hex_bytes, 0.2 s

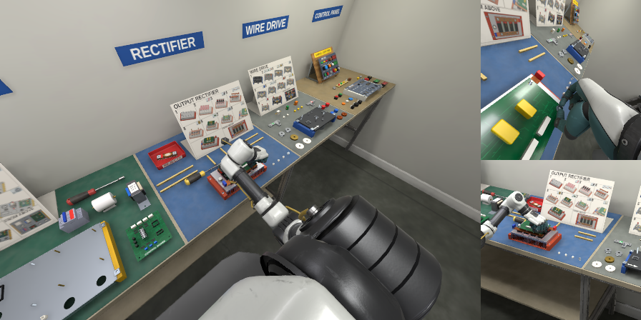R 68 617 534, 6 100 7, 64 -9 77, 0, tips 16 35 107, 18 56 109, 7 45 63, -10 43 56, -22 42 51. Base. Head -40 48. Camera 699, 0 74 67, 100 0 0

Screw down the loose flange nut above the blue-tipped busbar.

800800800800800800FFF7FF7D481A7FC8328148007FA8208007F98148047F3808800800800800800
